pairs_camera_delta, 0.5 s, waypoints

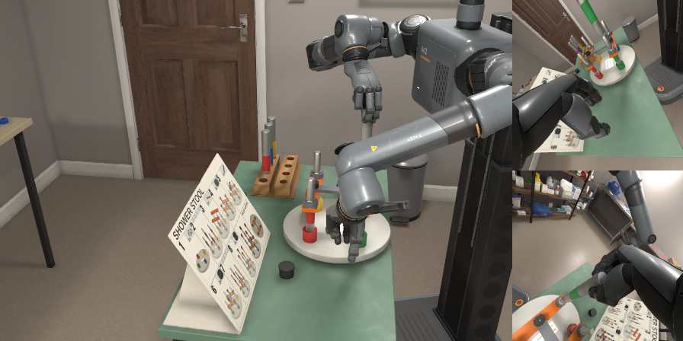R 280 -140 1334, 4 90 44, 16 43 -89, 20, tips 16 29 123, 25 65 124, 6 64 124, -14 43 57. L 199 166 1156, 3 89 46, 16 45 -88, 49, tips 17 -14 124, 26 -79 125, 6 -80 124, -13 -41 67. Base. Camera 916, -3 -89 -46

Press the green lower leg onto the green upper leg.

R: position x=+2 y=+11 z=+5 grip=-15 thumb thumb_x=+4 thumb_y=+32 thumb_z=-13 index index_x=-1 index_y=-18 index_z=-6 middle middle_x=+0 middle_y=-14 middle_z=-7 ring ring_x=+0 ring_y=-1 ring_z=+0 | L: position x=+0 y=+0 z=+0 grip=-1 thumb thumb_x=+0 thumb_y=+0 thumb_z=+0 index index_x=+0 index_y=+0 index_z=+0 middle middle_x=+0 middle_y=+0 middle_z=+0 ring ring_x=+0 ring_y=+0 ring_z=+0 | base forward=+0 left=+0 turn_left=+0.0
